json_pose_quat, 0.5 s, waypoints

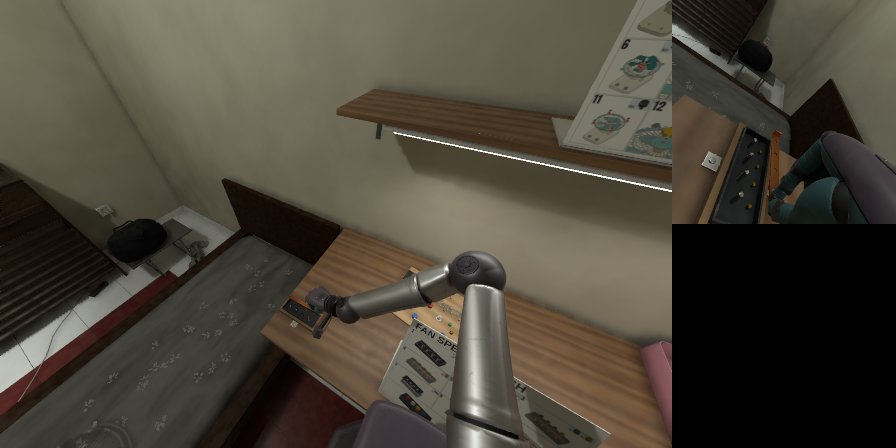R 308 477 80, 6 19 -98, 16 97 19, 0, tips 15 39 124, 17 51 125, 6 45 63, -10 43 55, -22 42 50. Base. Camera 13 199 896, 62 38 -69, 52 -85 0
{"arm": {"position": [0.308, 0.477, 0.080], "rotation": [0.022, 0.082, 0.992, 0.096], "gripper": 0.000, "thumb": [0.015, 0.039, 0.124], "index": [0.017, 0.051, 0.125], "middle": [0.006, 0.045, 0.063], "ring": [-0.010, 0.043, 0.055], "little": [-0.022, 0.042, 0.050]}, "base": [0.000, 0.000, 0.000]}

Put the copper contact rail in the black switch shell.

{"arm": {"position": [0.305, 0.474, 0.060], "rotation": [0.017, 0.068, 0.993, 0.100], "thumb": [0.017, 0.047, 0.121], "index": [0.018, 0.042, 0.122], "ring": [-0.010, 0.042, 0.056]}}
